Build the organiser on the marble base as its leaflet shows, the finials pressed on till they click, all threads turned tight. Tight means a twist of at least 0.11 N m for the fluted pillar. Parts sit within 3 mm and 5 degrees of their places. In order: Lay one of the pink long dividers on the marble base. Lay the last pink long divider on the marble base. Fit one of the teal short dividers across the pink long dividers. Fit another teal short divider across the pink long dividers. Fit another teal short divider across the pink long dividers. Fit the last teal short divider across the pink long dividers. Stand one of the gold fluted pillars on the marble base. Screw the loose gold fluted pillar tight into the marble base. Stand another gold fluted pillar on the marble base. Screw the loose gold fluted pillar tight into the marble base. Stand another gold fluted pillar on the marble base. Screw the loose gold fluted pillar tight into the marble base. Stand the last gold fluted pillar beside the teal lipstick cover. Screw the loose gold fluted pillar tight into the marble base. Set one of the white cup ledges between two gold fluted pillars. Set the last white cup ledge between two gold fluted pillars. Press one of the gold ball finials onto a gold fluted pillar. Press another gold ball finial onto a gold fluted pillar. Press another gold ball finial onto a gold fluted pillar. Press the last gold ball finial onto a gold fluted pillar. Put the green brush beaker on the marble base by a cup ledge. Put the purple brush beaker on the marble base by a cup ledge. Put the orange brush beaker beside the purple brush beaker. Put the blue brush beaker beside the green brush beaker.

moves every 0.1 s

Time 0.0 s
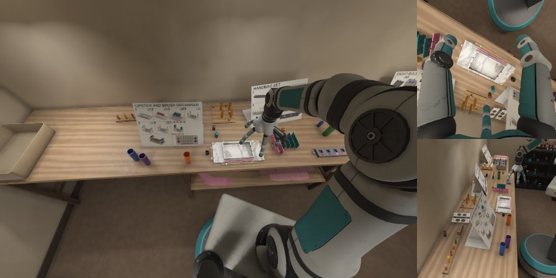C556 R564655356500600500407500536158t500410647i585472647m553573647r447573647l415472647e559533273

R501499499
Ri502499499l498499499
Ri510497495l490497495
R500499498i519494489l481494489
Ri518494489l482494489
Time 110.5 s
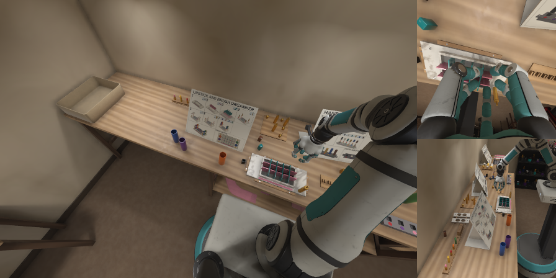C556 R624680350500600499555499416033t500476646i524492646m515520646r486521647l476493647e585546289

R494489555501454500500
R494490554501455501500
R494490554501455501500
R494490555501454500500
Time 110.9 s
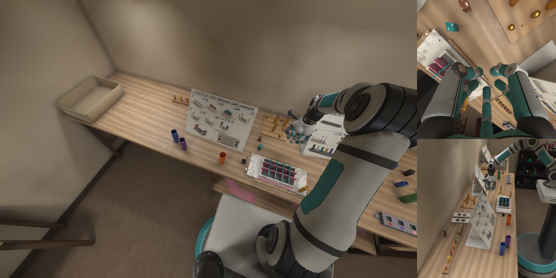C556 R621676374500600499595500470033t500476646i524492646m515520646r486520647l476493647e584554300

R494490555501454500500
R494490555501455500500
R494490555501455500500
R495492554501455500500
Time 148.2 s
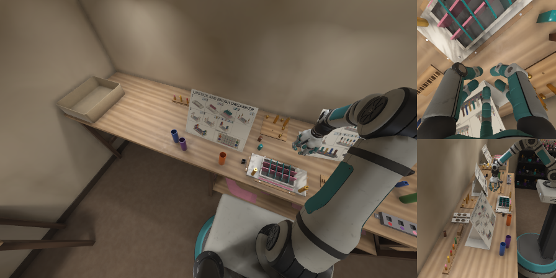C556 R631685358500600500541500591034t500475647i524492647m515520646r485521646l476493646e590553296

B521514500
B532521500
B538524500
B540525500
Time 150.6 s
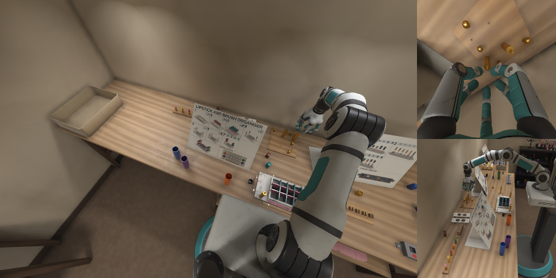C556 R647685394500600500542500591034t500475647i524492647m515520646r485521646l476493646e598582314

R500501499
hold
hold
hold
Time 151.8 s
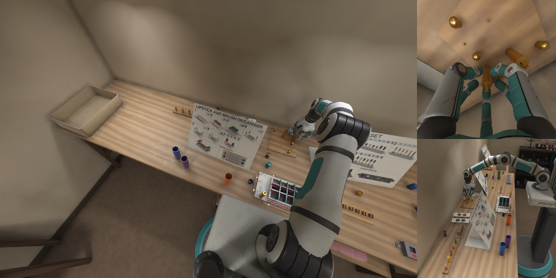C556 R646702394500600500542500591034t500475647i524492647m515520646r485521646l476493646e600591317

hold
hold
Rt500502500i498500500m499500500r501499500l501500500
Rt500505500i495501500m497497500r503496500l505501500
Rt500505500
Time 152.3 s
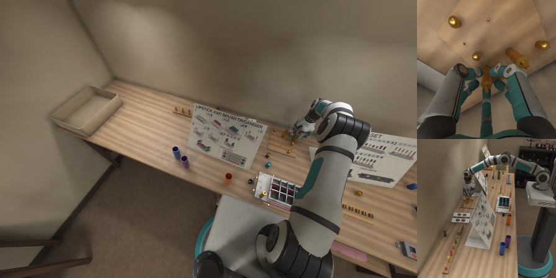C556 R646702395500600500542500591029t500478647i521493647m514519646r487519647l479493647e600591317

Rt500505500i495502500m498496500r503496500l505501500
Rt500505500i495502500m497496500r503496500l505502500
Rt500505500i495502500r503496500l505502500
Rt500505500i495502500m497496500r503496500l505502500
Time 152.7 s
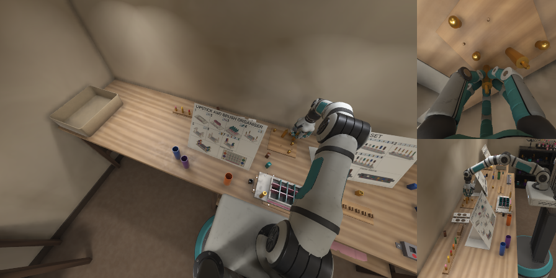C556 R646702395500600500542500591018t500484647i516495647m511515647r490515647l484495647e600591317

Ri495502500m497496500l505502500
Rt500502499i498501499m499499500r501498499l502500499
Rt500509494i487504492m493490493r508489492l513504492
Rt500517489i477507484m487482485r514480484l523507484
Rt500521486i471509478m483477479r518475478l529509478
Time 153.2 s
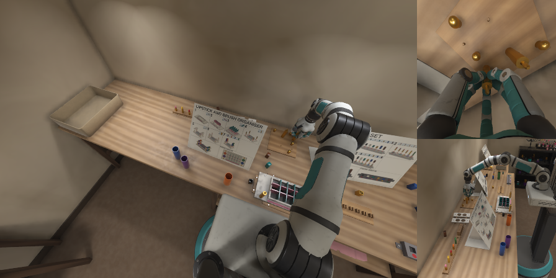C556 R646702395500600500542500591014t500486646i514495647m510513646r491513646l486495646e600591317

R500497499l528509479
R500488499m484478481
R500478498500499500500
R498468496500491500500r516476480
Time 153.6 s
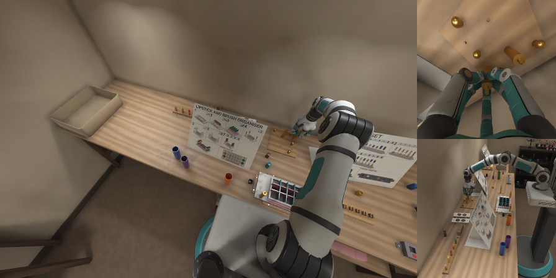C556 R646698395500600500542500591014t500487646i513496646m509512646r491513646l486495646e599588316

R496463491500482500500
R492459480500474500500
R488460467500468500500
R487467454500464501500
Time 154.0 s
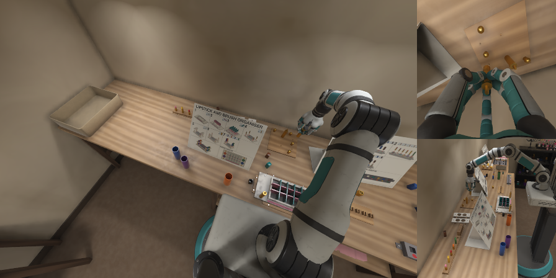C556 R643681386500600500506499600014t500487646i513496646m509512646r491513646l486495646e595571309

R488476445499462501500
R491487439499461500500
R494495437499461500500
R498499435499461500500
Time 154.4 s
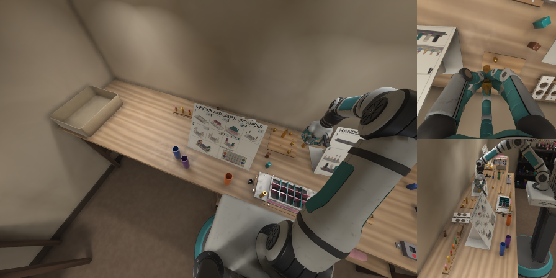C556 R639675362500600500451500587014t500487646i513496646m509512646r491513646l486495646e591552294

R502499435499461500500
R505499435499461501500
R507499436499460501500
R509501437500460500500
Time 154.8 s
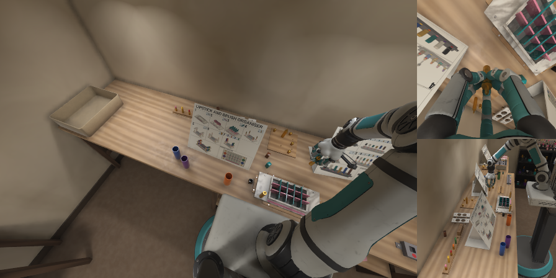C556 R641675334500600500411500545014t500487646i513495646m509512646r491513646l486495646e590543280

R510504438500461500500
R510513444499464500500
R509522453499466500500
R507530467499469500500
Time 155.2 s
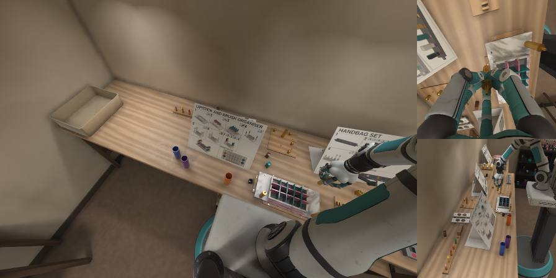C556 R645681311499600500400499492014t500487646i513495646m509512646r491513646l486495646e592540272

R505532479500474499500
R502527490500484499500
R500518496500493500500
R499509499
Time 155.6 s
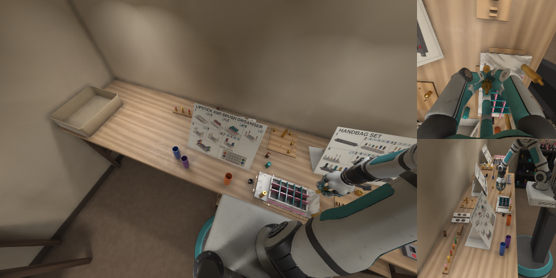C556 R646692305499600500406499466014t500487646i513495646m509512646r491513646l486495646e599545273

hold
R500499499500500499500
Rm483479481r515475480l527510479
hold
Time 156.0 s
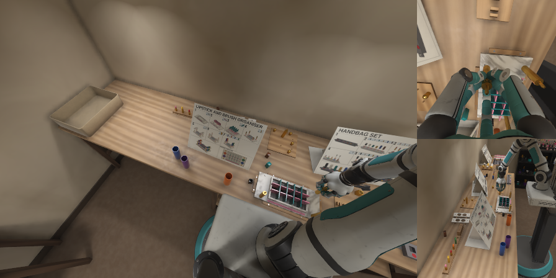C556 R646693305500600500406500466014t500487646i513496646m509512646r491513646l486495646e600546274

hold
hold
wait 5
R499502501
R498505503
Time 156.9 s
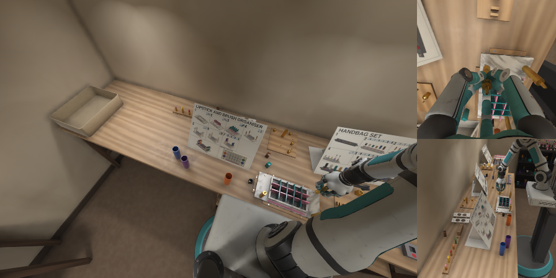C556 R646694306500600500406500466014t500487646i513496646m509513646r491513646l486496646e600546274

R499507503
R499506501
R499506500
R499507499
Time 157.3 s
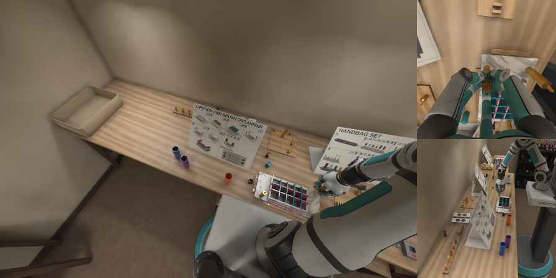C556 R646697306500600500406500466014t500487646i513496646m509513646r491513646l486496646e602548276

R500507499
R500506499
R499504499
hold
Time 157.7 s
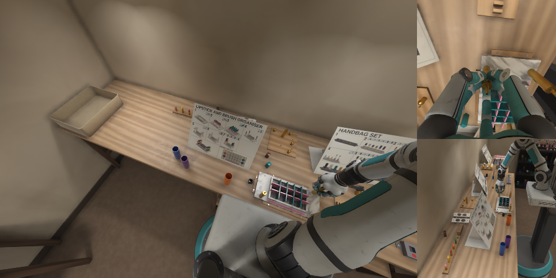C556 R646700306500600500406500466014t500487646i513496646m509513646r491513646l486496646e603549277

hold
Rt500517490i476508483m485482485r513478484l524510483
R498500499500504500500t500515491i479507485m487484487r512480486l521509485
R498500498500522500500t500513493i481507487m488486489r510482488l519508487
R498500498500541500500t500512493i482506488m489487490r509483489l517507488
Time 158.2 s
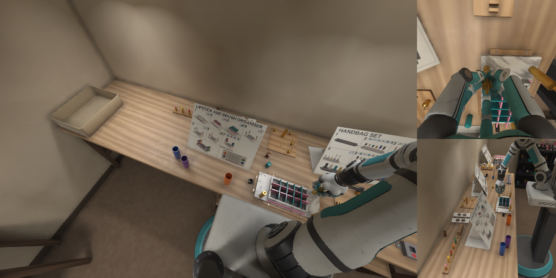C556 R646700306500600500402500479014t500486646i514495646m509513646r491513646l486496646e603549277

R498500499500551500500t500511494i483506490m490488491r509484490l517507489
R499500499500553500500i484506490m490489492r508485491l516507490
R499500499500554500500t500511494
R499500499500554500500i485506490m490490492l515507490
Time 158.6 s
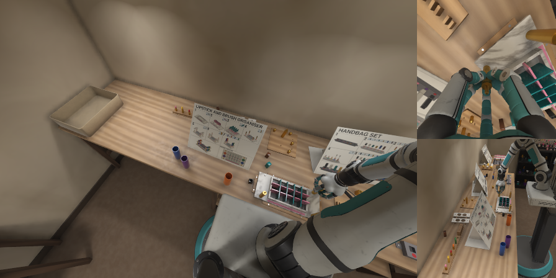C556 R646700306500600500415500553014t500486646i514495646m509513646r490513646l486495646e603549277

R499500499500553501500i485506491r508486491
R499500500500553501500t500510495m491490492
R499500500499553500500l515507491
R499500500499553500500i485505491
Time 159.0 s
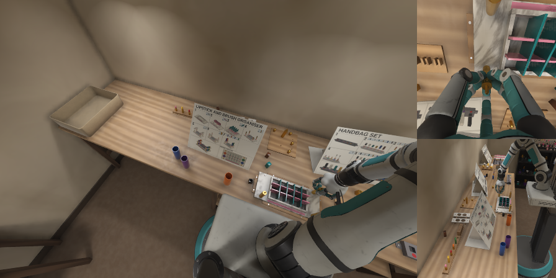C556 R646700306500600500478500598015t500486646i514495646m509513646r490513646l486496646e603549277

R499500500500553500500
R500500500500553500500
R500500500500553500500
R500500500500553500500
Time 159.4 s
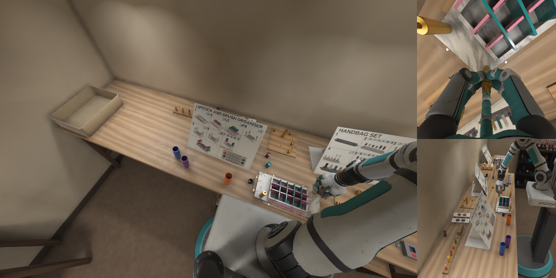C556 R646700306500600500554501584014t500486647i514495646m509513646r491513646l486496646e604549277

R500500499500553499500
R500500499500553499500
R500500499500553500500
R500500499500553500500
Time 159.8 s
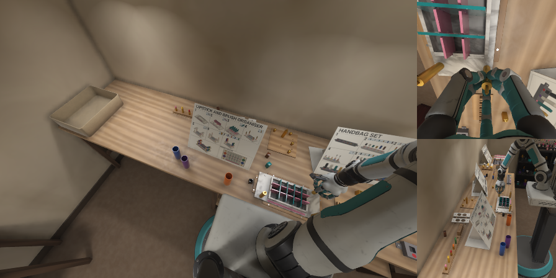C556 R646700306500600500598500521015t500486647i514495646m510513646r491513646l486496646e604549277

R500500499500553500500
R500500499500553500500
R500500499500553500500
R500500498500553499500
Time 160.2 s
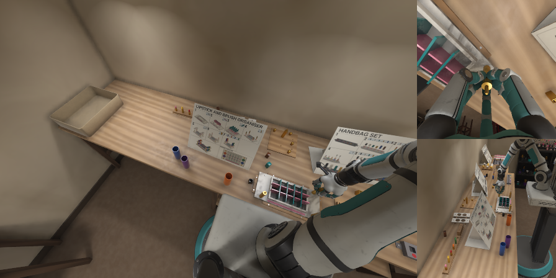C556 R646700306499600499584500445015t500486647i514495646m510513646r491513646l486496646e604549277

R500500498500552499500
R500500498500552500500
R500500498500553500500
R500500498500553500500
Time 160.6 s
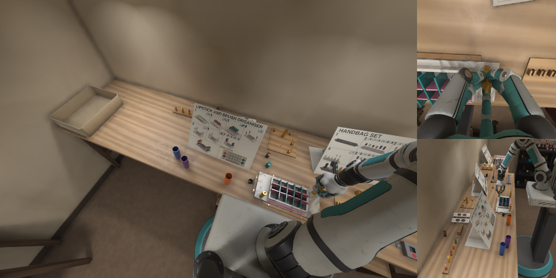C556 R646700306500600500520500402014t500486647i514495646m510513646r491513646l486496646e604549277

R499500498500553500500i486506491m491491493l515506490
R499500498500553500500
R499499498499552500500
R499499498499538500500
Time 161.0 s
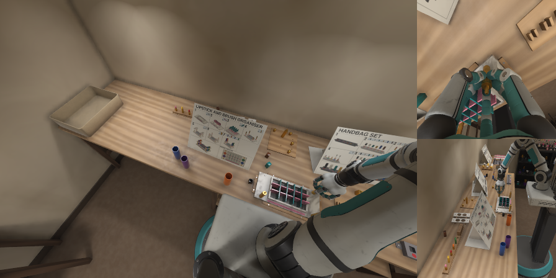C556 R646700306499600500445500417015t500486647i514495646m509513646r490513646l486495646e604549277

R499500498500518500500
hold
hold
Rt500508496i490504494m494493495r505490494l511504494
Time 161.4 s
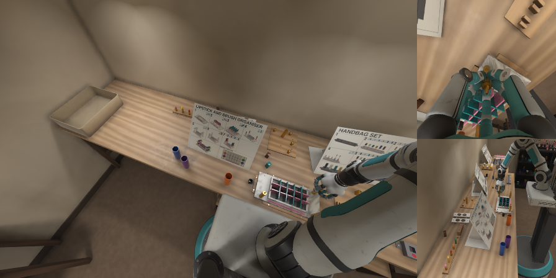C556 R646700306500600500432500427015t500486647i514495646m509513646r490513646l486495646e604549277

R499499498499498500500t500502499i497501499m498498499r502497499l503501499
R499500498499495500500t500499500i501500500m500501500r500501500l499500500
R498500498500489500500
R499500499500472500500t500499499m501501499r500501499
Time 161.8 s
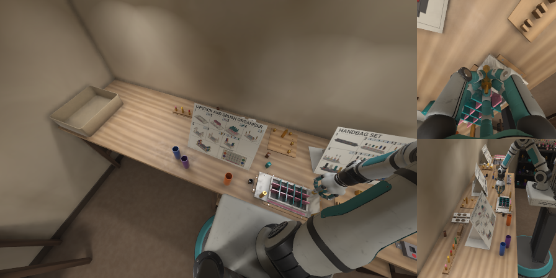C556 R646700306500600500441500419018t500484647i516495647m510514646r490514647l484494647e603549277

R499500499500455500500i501500499l499500499
R499500499500448500500t500497499i503499499m502503500r498503500l497500499
R499499499500447500500t500494500i506497500m503504501r497504500l495499500
R499499499500447500500t500494500i505498500r498503500
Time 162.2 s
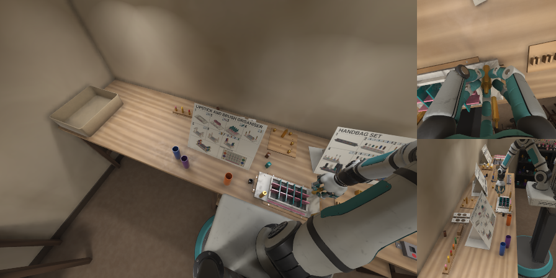C556 R646700306500600499514499401026t500479646i519494646m512517646r488517646l480494646e603549277

R500499499501447500500t500497500
R500499499501447501500i501500500m500500501l499500500
R500499499500447500500t500501500
R500499499500447500500
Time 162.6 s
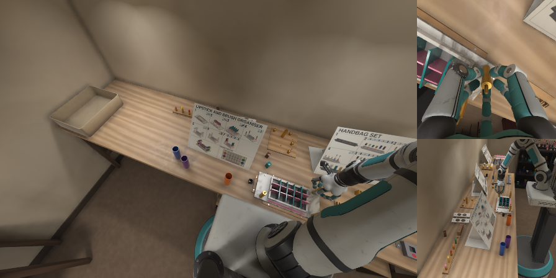C556 R646700306500600500581500441028t500478646i521493646m513518647r487518646l479493646e603549277

R499499499500447500500
R499499499500447500500
R499499500500447500500
R500499500500447500500
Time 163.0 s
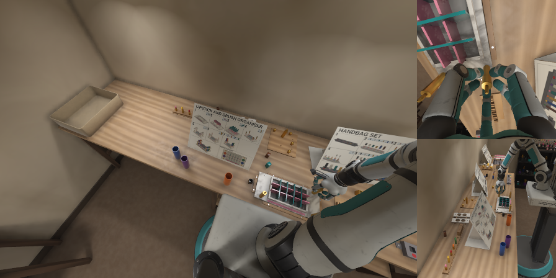C556 R646700306500600500599500516028t500478646i521493646m513518647r487518646l479493646e603549277

R500499499500447500500
R500500499500447501500
R499499499500447501500
R499499499500447500500
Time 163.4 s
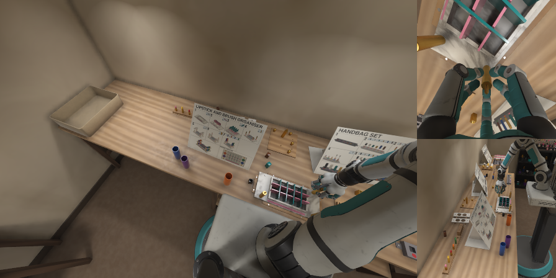C556 R646700306500600500557501582028t500478646i521493646m513518647r487518646l479493646e604549277

R499499499501447500500
R500499499501447500500
R500499499500447500500
R499499499500447500500
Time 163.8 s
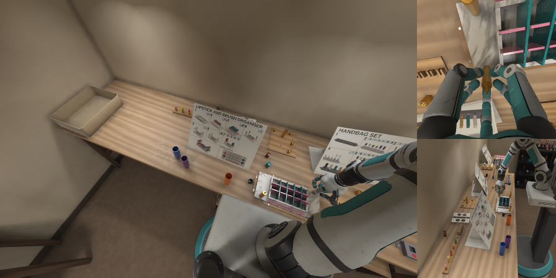C556 R646700306500600500482500598028t500478646i521493646m513518647r487518646l479493646e604549277

R499500499500447500500
R500500499500447500500
R500499499500451500500
R499499499500469500500
